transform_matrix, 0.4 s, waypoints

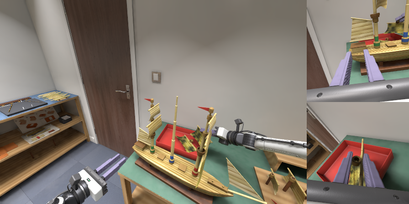R 711 -425 153, 86 28 -42, -1 -82 -57, 26. L 586 85 141, 74 -67 -9, -67 -74 0, 30. Base. Camera 161 -14 624, 91 -14 -40, -15 -99 0
right matrix: 0.504 -0.007 0.864 0.711 -0.494 -0.823 0.281 -0.425 0.709 -0.568 -0.418 0.153; gripper: 0.026
left matrix: 0.066 -0.674 0.735 0.586 -0.058 -0.738 -0.672 0.085 0.996 0.002 -0.087 0.141; gripper: 0.030
base: 0.000 0.000 0.000

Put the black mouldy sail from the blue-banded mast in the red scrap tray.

right matrix: 0.503 -0.009 0.864 0.710 -0.495 -0.823 0.280 -0.426 0.708 -0.568 -0.419 0.153; gripper: 0.000
left matrix: 0.065 -0.674 0.735 0.587 -0.057 -0.738 -0.672 0.085 0.996 0.002 -0.087 0.141
base: 0.032 0.002 0.141
